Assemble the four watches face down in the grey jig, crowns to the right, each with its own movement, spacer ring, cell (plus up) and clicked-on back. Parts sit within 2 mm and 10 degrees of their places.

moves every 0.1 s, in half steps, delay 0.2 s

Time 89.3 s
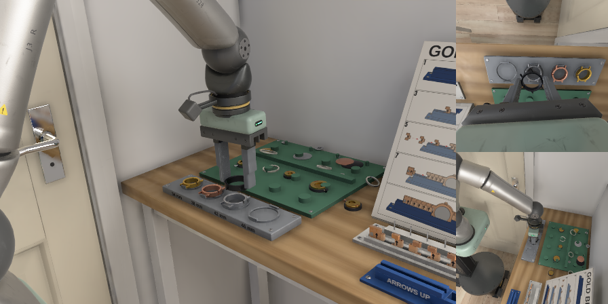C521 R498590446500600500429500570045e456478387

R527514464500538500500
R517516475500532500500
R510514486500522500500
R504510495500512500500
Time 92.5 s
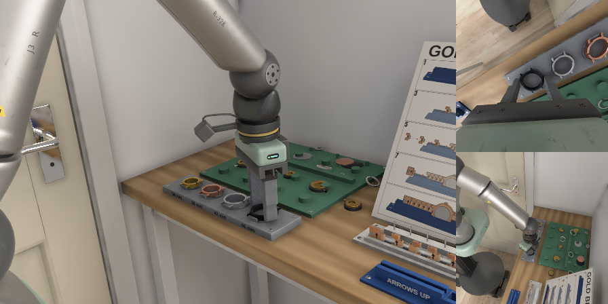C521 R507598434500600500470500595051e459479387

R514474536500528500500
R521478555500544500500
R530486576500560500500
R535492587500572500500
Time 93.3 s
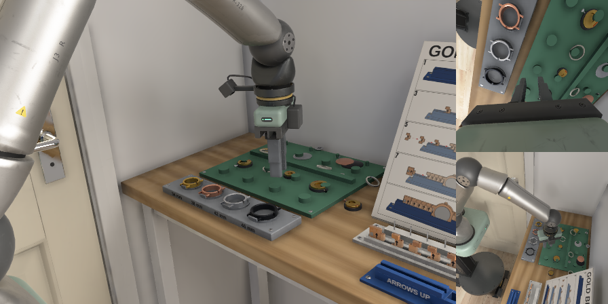C521 R516591459500600499540501592024e462486400

R519522555501570497500
R513522532499558498500
R507518515502542499500
R503512505502526499500
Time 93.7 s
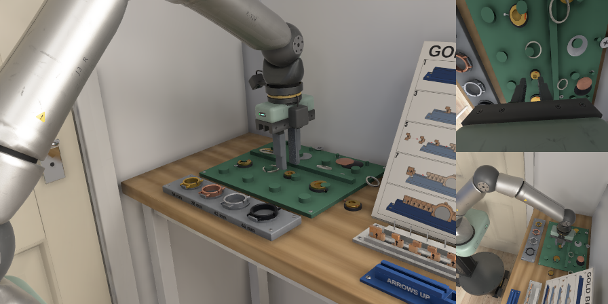C521 R522595474500600499583500556024e466496413

R500506500500512500500
R500502500500504500500
hold
R500500500
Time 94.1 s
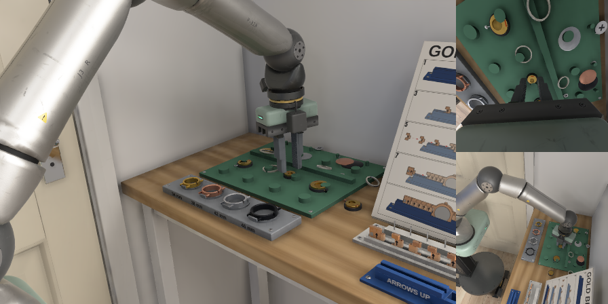C521 R523597475500600500591500541024e466498417

hold
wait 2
R500502500
R500504500
R500506500500498500500
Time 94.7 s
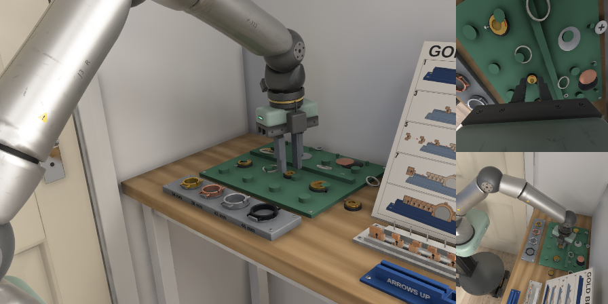C521 R523597475500600500591500541024e466498417

R500508500
R500510500500498500500
R500510500
R500506500
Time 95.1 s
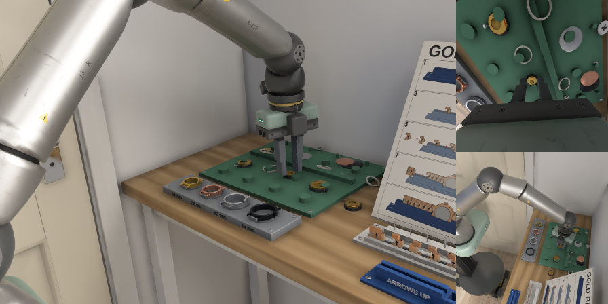C521 R522599475500600500591500542024e467499417

R501504502
R501504502500500500493
hold
R500504500
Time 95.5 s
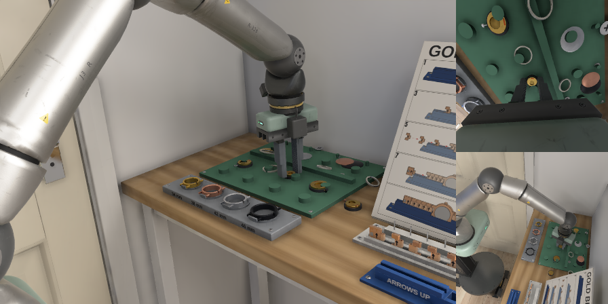C521 R523600475500600500590500543024e467499417

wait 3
R500500500
R500492500
R499480498
R494470499500498500500
R480468499500492500500
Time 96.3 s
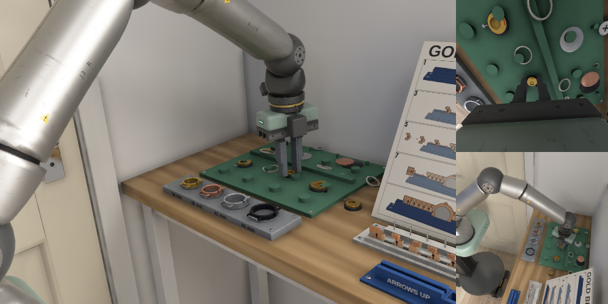C521 R523599475500600500590500543020e467499417

R463468498500486500500
R440470496500480500500
R419474493500474500500
R404482491500468500500
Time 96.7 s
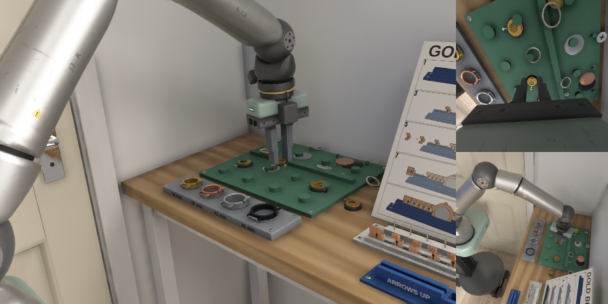C521 R517592474501600500587499549020e463495414

R398490489498466501500
R396498491498464501500
R399504491498464501500
R411510491498464501500
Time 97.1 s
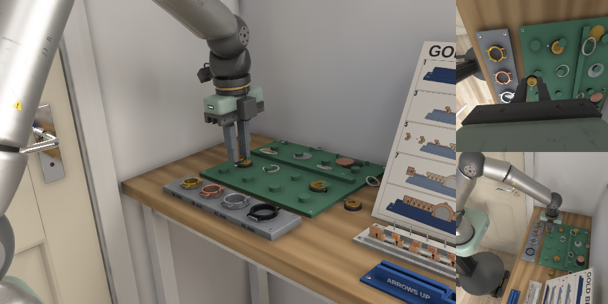C521 R495588472501600500572500569020e452485408

R429516493501466502500
R450520496501470502500
R469520496500476500500
R484514498500484500500
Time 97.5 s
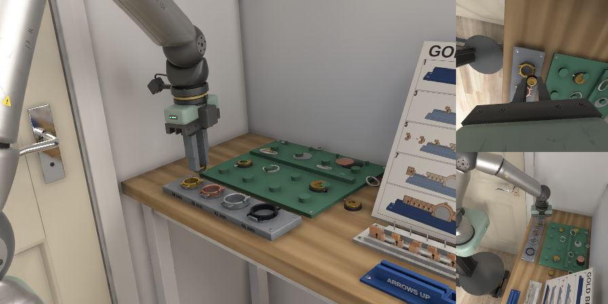C521 R477591471500600500551500586020e445481404

R494508499500490500500
R500506500
R500504500500498500500
hold
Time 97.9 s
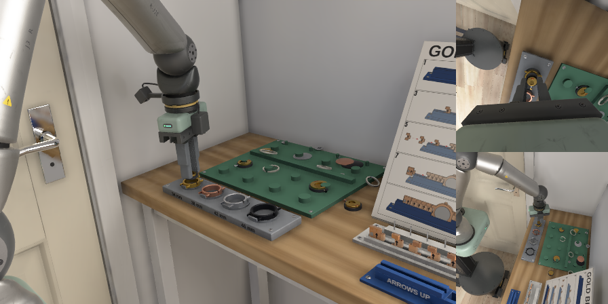C521 R474594470500600500541500591020e445481404

hold
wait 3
R500500500500504500500
R500500500500508500500
R498500501500512500500
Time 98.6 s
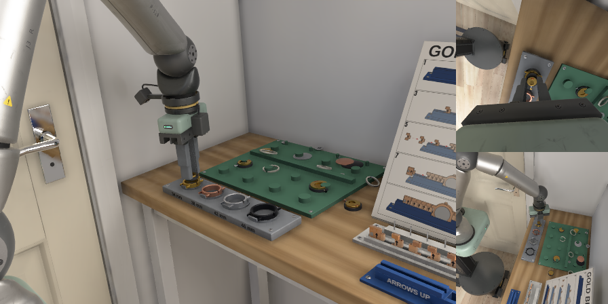C521 R474594470501600500540500591020e445481404

R498502501500516500500
R500504500500518500500
R500506500498518501500
R500506500498516501500
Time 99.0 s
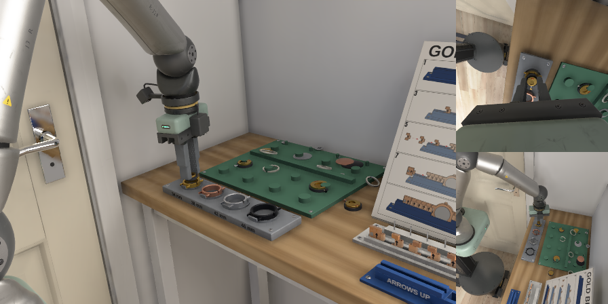C521 R474594471500600500549500587020e444481405

R500508500500512500500
R500508500
R500508500500502500500
R500506500
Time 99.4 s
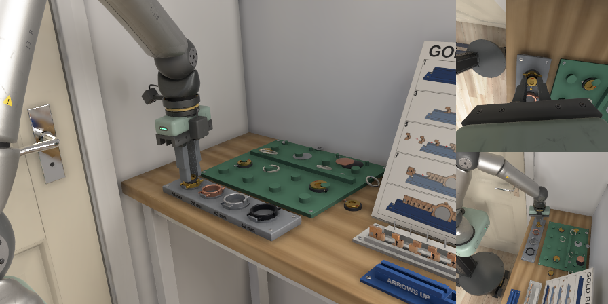C521 R474596470500600500559500581020e444482406

hold
R500502500
hold
hold
R500500500500500500510
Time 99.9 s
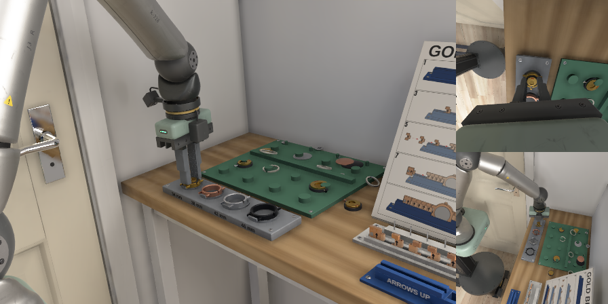C521 R474597470500600500559500580020e444482406

R500500500500500500506
hold
hold
hold
hold
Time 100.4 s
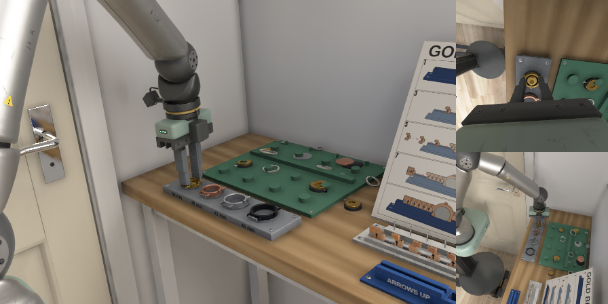C521 R474597470500600500559500580026e444482406

R500494500
R504488500500502500509
R516482495
R532478487500502500500
R553478478500504500500
R568482473500506500500
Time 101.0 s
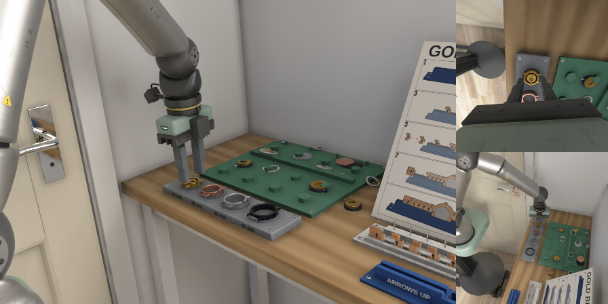C521 R475595470500600500560500580035e444481405

R581486467500508500500e532502484
R590490463500508500500
R594494461500508500500
R592498462500510500500
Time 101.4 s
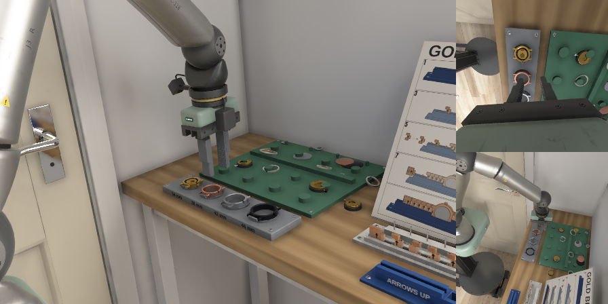C521 R490590464500600500564500577035e449481402

R594500461500510500500
R592502462500510500500
R592506462500510500500
R593510464499510498500
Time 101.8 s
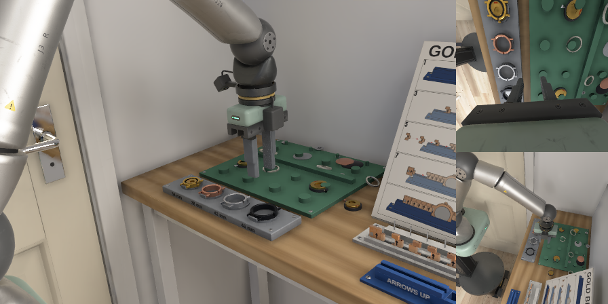C521 R511590455500600500569500573035e457483400

R590514463499510498500
R584518465500510500493
R573522470502510499500
R559526477502508499500
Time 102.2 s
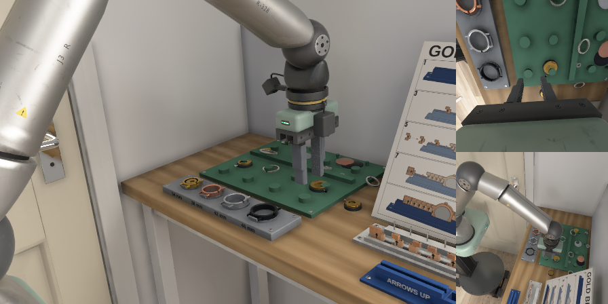C521 R531592447500600499574501567035e467489401

R540524484500506500500
R524522489500504500500
R509516496499504498500
R503510501
